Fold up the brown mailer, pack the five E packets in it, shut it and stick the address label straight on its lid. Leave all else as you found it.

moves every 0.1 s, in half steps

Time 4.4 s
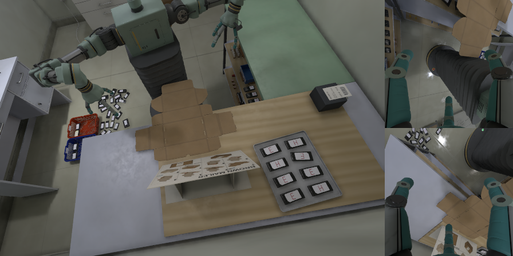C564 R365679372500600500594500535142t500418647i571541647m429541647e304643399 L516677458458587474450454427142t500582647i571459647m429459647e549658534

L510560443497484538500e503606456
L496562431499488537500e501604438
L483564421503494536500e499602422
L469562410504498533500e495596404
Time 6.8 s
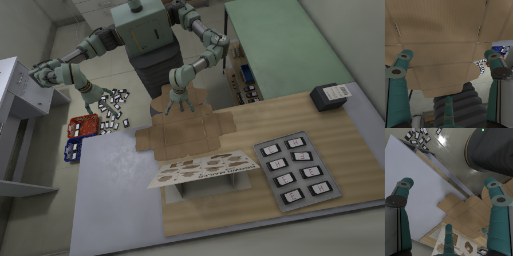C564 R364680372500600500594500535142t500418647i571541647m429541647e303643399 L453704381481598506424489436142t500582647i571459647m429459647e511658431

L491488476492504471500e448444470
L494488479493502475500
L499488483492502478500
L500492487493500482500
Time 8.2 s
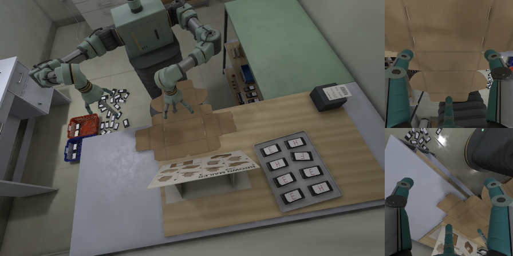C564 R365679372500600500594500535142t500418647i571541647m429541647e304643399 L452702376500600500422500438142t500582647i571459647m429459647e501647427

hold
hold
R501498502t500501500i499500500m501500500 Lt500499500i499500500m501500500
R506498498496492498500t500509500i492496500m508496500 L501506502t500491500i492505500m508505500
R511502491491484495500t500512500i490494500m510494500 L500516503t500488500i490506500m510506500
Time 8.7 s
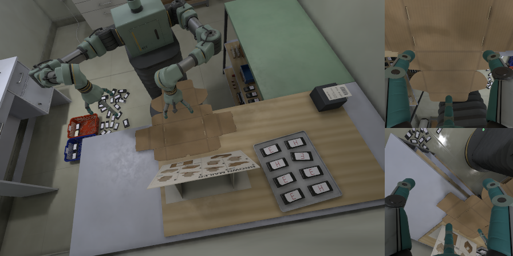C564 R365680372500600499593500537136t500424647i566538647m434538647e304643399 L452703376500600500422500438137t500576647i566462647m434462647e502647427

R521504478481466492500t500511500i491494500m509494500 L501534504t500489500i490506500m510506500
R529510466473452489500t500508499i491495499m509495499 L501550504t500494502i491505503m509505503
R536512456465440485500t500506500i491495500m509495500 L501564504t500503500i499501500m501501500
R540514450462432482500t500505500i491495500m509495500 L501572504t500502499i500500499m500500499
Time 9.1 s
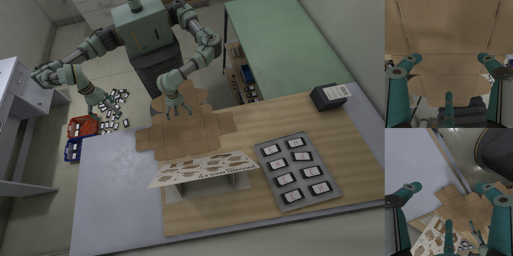C564 R370682365510598485579501561111t500435647i554531647m446531647e303645399 L452711376500600500422500438121t500571648i558467648m442467648e502652426

R538514449459430481500t500506500i490494500m510494500 L499574506t500500498
R540514447459428481500t500507500i490494500m510494500 L499574506500500500500t500496500i497501500m503501500
R540514447459428481500t500508500i490494500m510494500 L499568506t500482502i479512501m521512501
R540514447459428481500t500508500i490494500m510494500 L501560504t500499500i501500500m499500500
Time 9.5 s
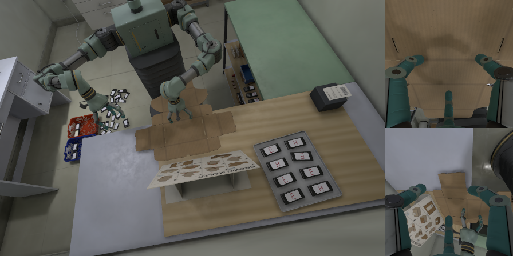C564 R377684355529591472548512587087t500443647i543525647m457525647e300651401 L452724376500600500422500438100t500561648i549472648m451472648e502660426

R539516446459428481500t500508500i490494500m510494500 L501546502t500503499
R540516445459430481500t500508500i490494500m510494500 L503532503
R540516445459430481500t500508500i489494500m511494500 L500516503i505497499m495497499
R539516443458430480500t500511500i489494500m511494500
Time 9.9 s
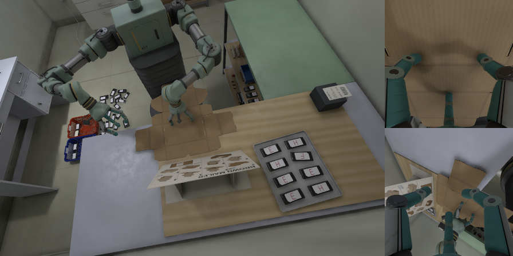C564 R384687346551580469512529595062t500453647i531518647m469518647e298658402 L452729376500600500422500438119t500568647i558467647m441467647e502664426

R539516443458428480500t500512500i495497500m505497500
R540516442458428480500t500512500i495497500m505497500 L503500503501500502500
R540516442459430481500t500512500
R542518441461434480500t500504499i493496498m507496498
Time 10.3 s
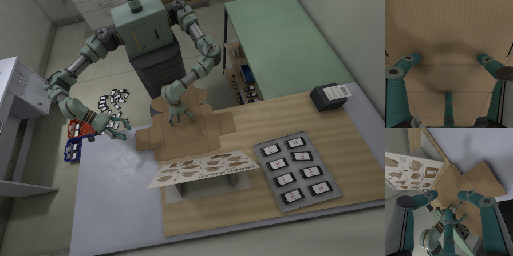C564 R391690336571567478478550584043t500469647i525514647m475514647e301664400 L452729376500600500422501438120t500568646i559466647m441466647e502664426

R542526441469444474500t500512495i483490492m517490492
R542536441478458466500t500503499i497498499m503498499
R540550442492478455500t500509498i493496497m507496497 Li501499500
R540562442507498448500t500497503i510506504m490506504
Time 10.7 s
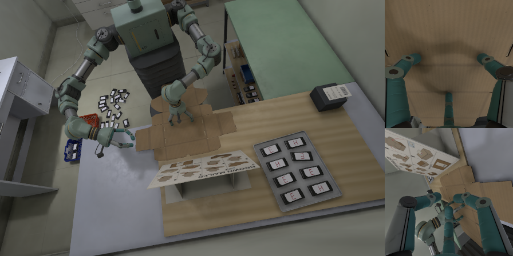C564 R399696326586549489473564572024t500476644i515509643m485509643e311673394 L452729376500600500422501438120t500568646i559466647m441466647e502664426

R539572440521514440500
R537578444531522439500t500496502
R531568462524520453500 L503500503498500501500
R523552481513512472500 L502500506494500499500
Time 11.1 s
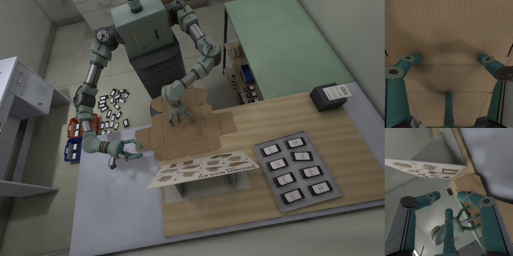C564 R405708317596522485500557582040t500472647i524514646m476514646e323690392 L452729376501600500422500438120t500568646i559466647m441466647e502664426

R519536495503504485500 L501498507487500500500
R516530500500500490500 L502498509482500499500i501499499
R515528503 L500498510475500497500
R514524502499500496500 L502498512469500497500
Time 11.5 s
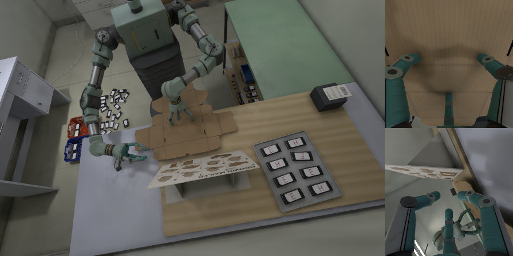C564 R407713316597516485503557582040t500472647i524514646m476514646e328695392 L452729377502599489422495438121t500568646i559465646m441466647e505665428

R511518501499500496500 L499498511469500497500
R510514502499498496500 L500498510472500497500
R508510504 L499496508479500496500i499501501
R505506503 L499496506486500498500
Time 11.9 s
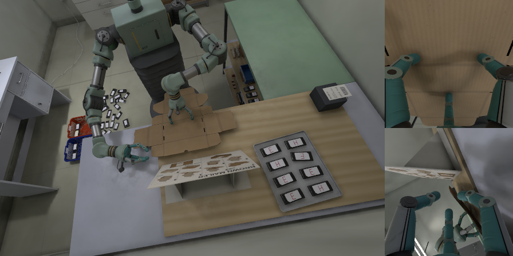C564 R409716316598514486504557582040t500472647i524514646m476514646e331697392 L452729378504596474421487439121t500568646i559465646m441466647e509666430

hold
hold
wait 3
R502494506
R501492507
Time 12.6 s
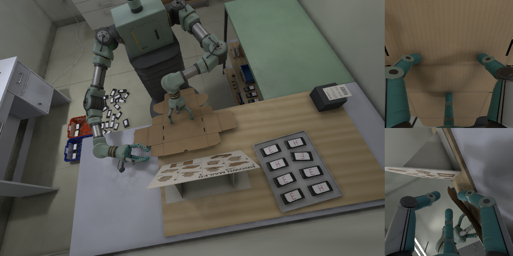C564 R409717316598514486504557582040t500472647i524514646m476514646e332697392 L452729378504596472421486440120t500568646i559466647m441466647e510666431

R501492507
hold
hold
hold
R516496507
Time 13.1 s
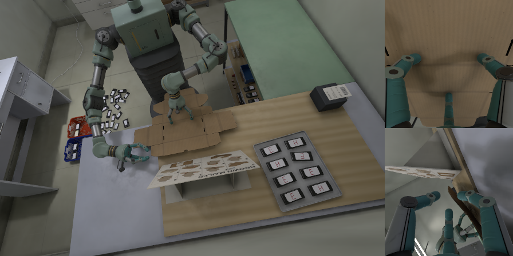C564 R409716316598514486504557582040t500472647i524514646m476514646e331697392 L452729378504596472421486440120t500568646i559466647m441466647e510666431

R534496511499498498500
R564496515500496497500
R583498518499494496500
R597496519499492496500
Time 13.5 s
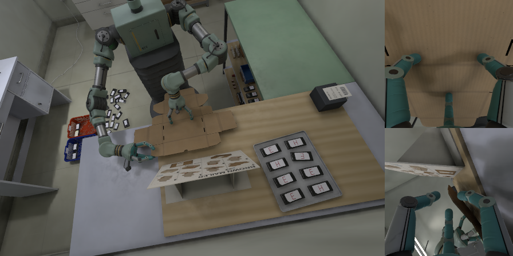C564 R419716318599512488503557582040t500472647i524514646m476514646e335698391 L452729378504596472421486440120t500568646i559466647m441466647e510666431

R597496519499492496500
R585496516 L501500502503500500500
R565496514499494498500 L502500499508500501500
R539496510499496498500 L503502497517500502500
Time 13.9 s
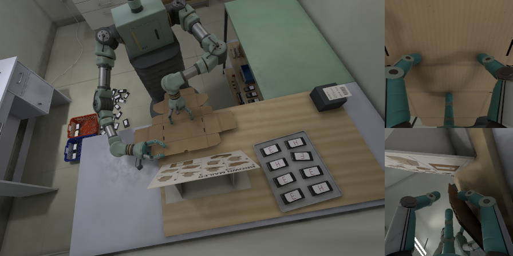C564 R432716320599511492501557582040t500472647i524514646m476514646e345700390 L452729378504597475421487439120t500568646i559466647m441466647e509666431

R518496506497496497500 L502502496524500504500
R505498506495496497500 L503502495529500505500
R501494504493494495500 L502504493531500506500
R501494504493494495500i498499500 L503508495532500508500m501500500
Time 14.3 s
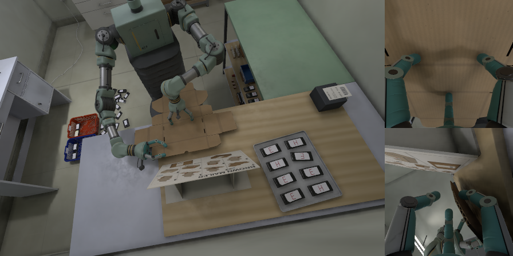C564 R433716321599508494500559580042t500472647i527515647m476514646e348699389 L452729377502599490422495438120t500568646i559466646m441466647e505665428

R501494504493494495500 L503512495531500506500i501500500
R502490509490494498500i496498499 L503520497528500506500
R500484516484492500500i494498499 L503528500524500504500
R499478524474488500500i493497498 L504530502518500503500i501502501
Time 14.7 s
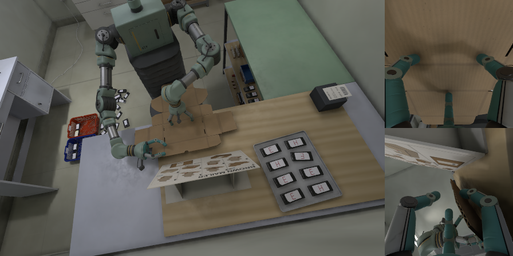C564 R433715322600507498497565576044t500472647i530515648m476514646e350699388 L452728376500600502422501438120t500567646i559464646m441466647e501663426

R498476532466484502500i491497498
R497474538461482503500i489498497 Lt500502501
R497474544460480501500i487498497 Li501504502
R496478549461480503500i486498496 Lt500503501
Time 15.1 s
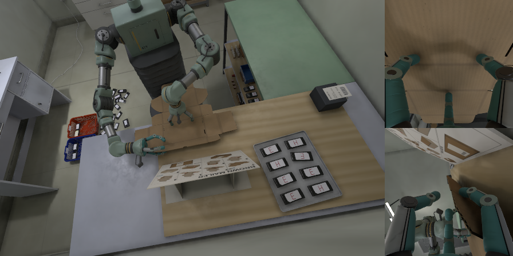C564 R432711328600508506490580559044t500472647i531513648m476514646e347698388 L452728376499600503422501438120t500567647i559464646m441466647e500663425

R495482551464480506500i485499496
R496484552468482508500i484499496 L504532505i501505502
R496488552473484511500i484499496 Lt500503500
R498492555480488516500
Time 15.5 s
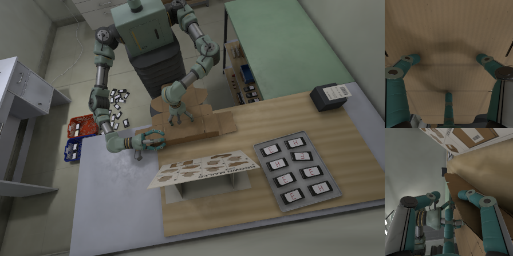C564 R431709336598515513481589542040t500472647i524514647m476514646e340697389 L452729376500600503422502438120t500567647i559465646m441466647e500663425

R498496555488494523500i486498496 Lt500504500i501505501
R498504555493496526500
R499512552495498529500i492500497 Li501505501
R500518548497498528500i494500498
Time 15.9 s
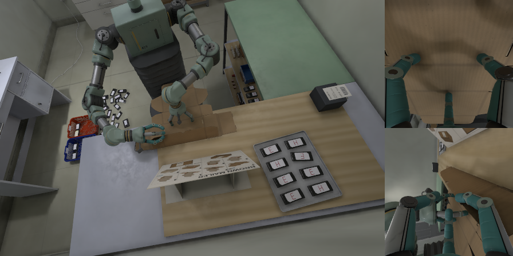C564 R431710345595529514467587537036t500472647i518512645m476514646e332695391 L452729376500600503422502437120t500568647i559466646m441466647e500664425

R501520543497498528500i496501499
R500520536499496524500i498502500
R500516526499498518500i499503500 Li500505501
R501510514499498511500i500503500 Lt500503499
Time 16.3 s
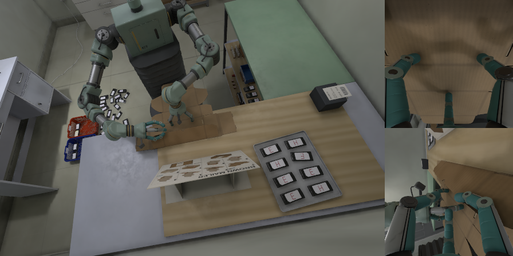C564 R431713350590541515456583535036t500472647i519510645m476514646e328692391 L452729376500600503422502437120t500568647i559466646m441466647e500664425

Ri501505501
R501504504i501507501
Ri501508502 Lt500503500i500505502
Ri502509502
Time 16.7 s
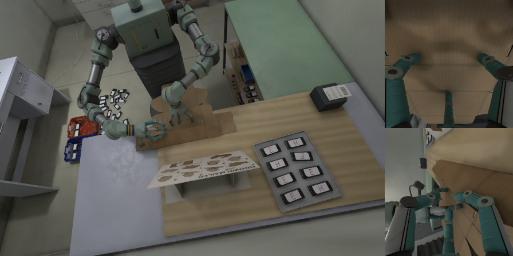C564 R431713350589542515455583534036t500472647i521510645m476514646e328691390 L452729376500600503422502437120t500568646i559466646m441466647e500664425

Ri502509502
Ri503510502
R502504499503500497500i503511502
R502498490504502492500i504511503
R501492476505502483500i504511503
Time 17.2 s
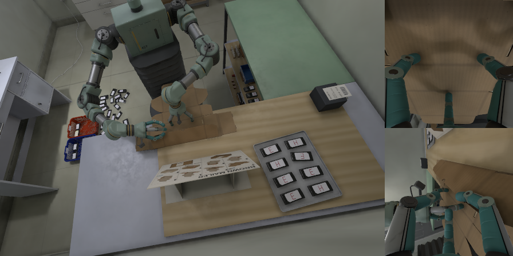C564 R431713350590541515457583535038t500472647i521512645m476514646e328691391 L452729376500600503422502437120t500568646i559466647m441466647e500664425

R503486459506504472500i505511503
R502484445508504465500
R503486436511504466500i503505501 Li499505501
R505494432516508469500
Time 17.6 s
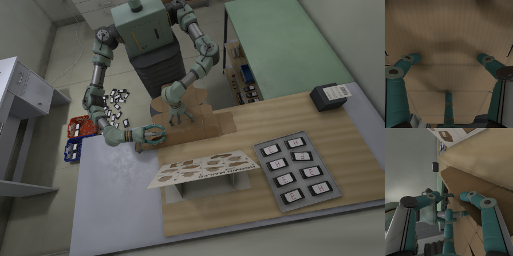C564 R431710342596524515472588538043t500472647i526520648m476514646e334695390 L452729376500600503422502437120t500568646i559466647m441466647e500664425

R507502433523512474500i500502500
R509510434532518479500i499500499
R510516436540522486500i499499499
R480516444539526494500i498498499
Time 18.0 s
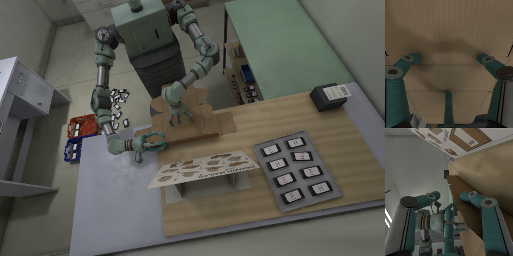C564 R432711331599510509487583554043t500472647i525520647m476514647e345697389 L452729376500600503422502437120t500568646i559466646m441466647e500664425

R429512457528528500500i499495499
R379504474513526507500i499494499 L501520504
R354494491496520511500 L501510504507500502500i499505502
R359484519478506515500 L503490503503500503500
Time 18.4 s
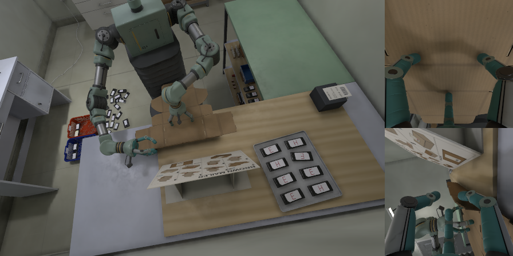C564 R417712324599511496494576564040t500472647i525515646m476514646e333698392 L452729376500600504422502437120t500568646i559466646m441466647e500663425

R373478553458492518500 L505464503497502503500
R395476590447480520500 L509442498490508510500t500500501
R420482621444474517500e381472562 L514434492485514520500t500498500i500499500
R445494642452474510500 L517446483483522529500i500496499
